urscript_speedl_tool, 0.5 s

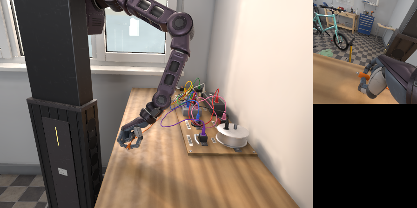R -82 393 590, -7 90 -44, -98 1 18, 2, tips 15 28 90, 17 47 91, 5 38 52, -8 36 47, -18 35 43. Base. Camera 420, 1 36 93, 100 -3 0

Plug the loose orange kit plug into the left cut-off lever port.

speedl(in_tool([0.001, 0.010, -0.001, 0.00, 0.00, 0.01]), a=5)
rq_move(255)
set_thumb([0.000, 0.000, 0.000])
set_index([0.000, 0.000, 0.000])
set_middle([0.000, 0.000, 0.000])
set_ring([0.000, 0.000, 0.000])
set_little([0.000, 0.000, 0.000])
set_base([0.000, 0.000, 0.000])
